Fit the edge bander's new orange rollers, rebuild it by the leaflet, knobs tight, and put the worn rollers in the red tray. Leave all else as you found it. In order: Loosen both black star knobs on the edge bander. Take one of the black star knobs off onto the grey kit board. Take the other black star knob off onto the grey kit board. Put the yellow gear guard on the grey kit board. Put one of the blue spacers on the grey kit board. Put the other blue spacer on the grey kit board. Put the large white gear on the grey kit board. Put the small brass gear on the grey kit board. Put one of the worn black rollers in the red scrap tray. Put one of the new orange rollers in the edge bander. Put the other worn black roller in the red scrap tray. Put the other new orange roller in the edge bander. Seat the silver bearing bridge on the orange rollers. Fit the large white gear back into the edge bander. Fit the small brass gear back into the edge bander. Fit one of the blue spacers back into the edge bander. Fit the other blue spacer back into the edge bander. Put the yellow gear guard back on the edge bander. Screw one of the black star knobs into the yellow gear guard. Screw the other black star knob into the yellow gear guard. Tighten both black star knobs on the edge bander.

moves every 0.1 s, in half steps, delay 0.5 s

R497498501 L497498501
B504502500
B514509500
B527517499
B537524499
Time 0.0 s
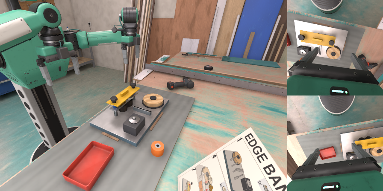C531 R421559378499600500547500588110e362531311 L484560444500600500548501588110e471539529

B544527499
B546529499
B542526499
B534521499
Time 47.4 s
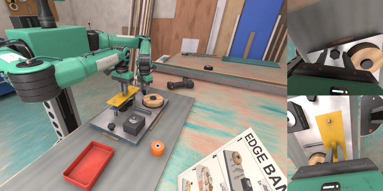C531 R471599418500600500413500549013e425541337 L502617455500600500557500418051e500555547

R497498498
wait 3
R497492498 L498492499
R496482500 L498486499
R496468500 L496478500
R493460496 L496472500500506500485
R479462481e482476480 L498468499500536500500
R461472459 L498468499500570500500
R442482436 L495462497500588500500
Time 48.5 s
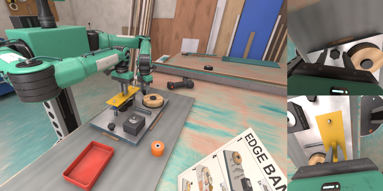C531 R471598417500600500413500549013e425541336 L502617455500600500557500418051e500554547

R430488422502498501500 L493456496500592500500e503478495
R423494414 L492454493500592500500e504476493
R421496413 L491454492500592500500e505476491
R420498414 L487456490500590500500
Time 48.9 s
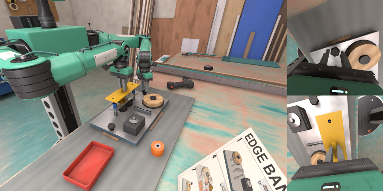C531 R469591415500600500413500549013e421536332 L502611455500600500542500409036e500552547

R420498414 L485456487501590498500
R421500413 L479462481500592500500
R421500413 L474468478500592500500
R421502413e372502461 L469478473500590500500
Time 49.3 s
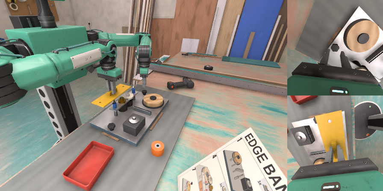C531 R455590398500600501413500549013e403536317 L501603454500600500477500403036e501547546

R420506414 L467486469500590500500e513492461
R424518416 L465494468500592500500
R428534421 L465498468500592500500
R438560432 L466504471500592500500
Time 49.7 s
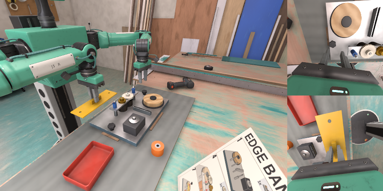C531 R439590380500600501413500549013e379539305 L498595450500600500422500437036e502545542

R452578447 L468506472500584500500
R469590466498498499500 L474512478500558500500
R482592480 L481520485500528500500
R491580492 L491532492
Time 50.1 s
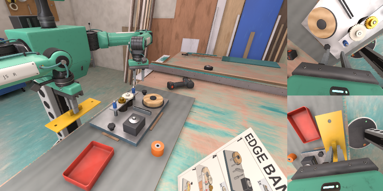C531 R423593362500600501413500549013e350541300 L491592444500600500400500499036e505544534

R497562498 L496542500
R499546502 L499540502e499516497
R499536502e512508500 L498534503e497510501
R499522502500500500500 L499520502
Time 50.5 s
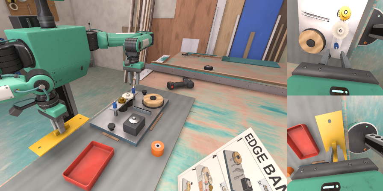C531 R414610352500600501412500548013e337548300 L485594438500600500412500548036e506546527

R499512502 L499512502
R499506502 L499508502
R499504502500500500516 L499504502500500500464
hold
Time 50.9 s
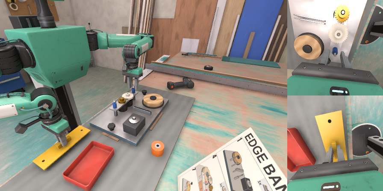C531 R413623351500600500412500548013e337552300 L484603437500600500413500549036e506549527

hold
hold
hold
hold
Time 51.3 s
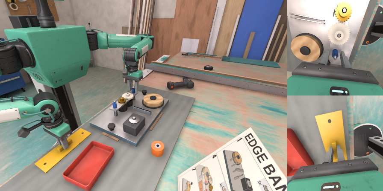C531 R413625351500600500412500548017e337552300 L484605437500600500413500549036e506550527

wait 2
R501498503 L500498504
hold
R500498504
L499500502
hold
R499496502 L499498502
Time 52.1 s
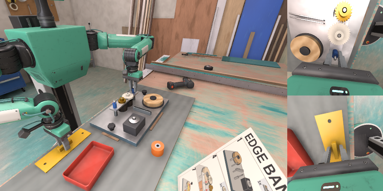C531 R413626351500600500412500548029e338552300 L484605437500600500413500549019e506550527

R499492502 L498492503
R499484502 L496482502
R499474502 L496470502
R499466502500500500507 L499458502
R500450504 L499446502
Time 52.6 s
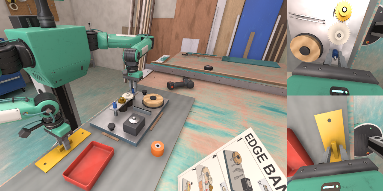C531 R414626352500600500412500548029e338552300 L484606437500600500413500549019e506550527

R503434506 L500438504
R512418516 L506448517
R523408525 L513466533
R540410542e572468495 L522496550e496496523
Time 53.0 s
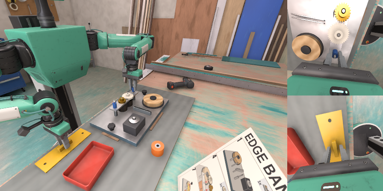C531 R414622352500600500412500548029e337551300 L484601437500600500413500549019e506548527

R553424556e599468500 L526520559e483508564
R567446569e622474506 L522550550
R573466577e631486513 L513570533
R577484579e634488524 L507576516
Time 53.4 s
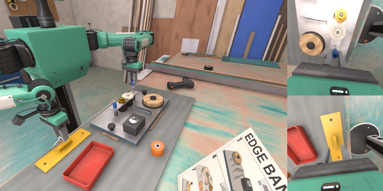C531 R415608353500600500412500548036e341546300 L485590439500600500413500549019e506543530

R578494577 L502572508
R577498579 L498562503
R577498579 L498548503
R577502579 L497538501
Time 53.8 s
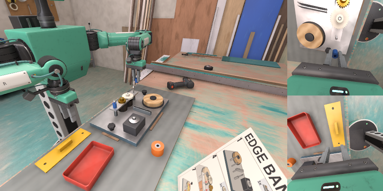C531 R427594365500600500412500548036e364541301 L489597449500600500413500549019e503547541

R574504575e602500559 L497532501
R566512566e583502553 L497524501
R549520551 L498514499
R525532528
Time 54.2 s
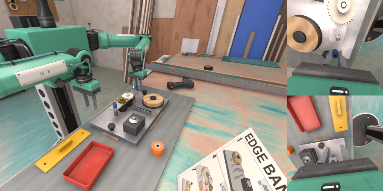C531 R444593382499600500412499548036e390540309 L490611451500600500413500549019e502553542

R507542508 L497500498500500500516
R499542497 L496500500
R497534498
R498522499
